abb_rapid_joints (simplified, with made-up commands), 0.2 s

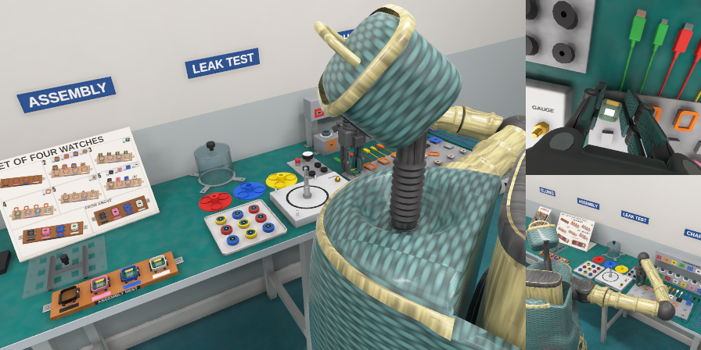R joints 97 106 95 126 95 100 -126, 419 -602 812, 0 -1 -100, -55 -83 1, 33. Torso joints 416. Base. Camera -88 483 1459, 57 -67 -49, -79 -60 -11
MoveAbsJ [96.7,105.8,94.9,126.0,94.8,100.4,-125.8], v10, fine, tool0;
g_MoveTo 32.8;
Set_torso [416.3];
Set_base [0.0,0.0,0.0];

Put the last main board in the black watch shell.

MoveAbsJ [97.3,105.1,95.6,126.0,95.5,101.4,-125.1], v60, fine, tool0;
g_MoveTo 29.2;
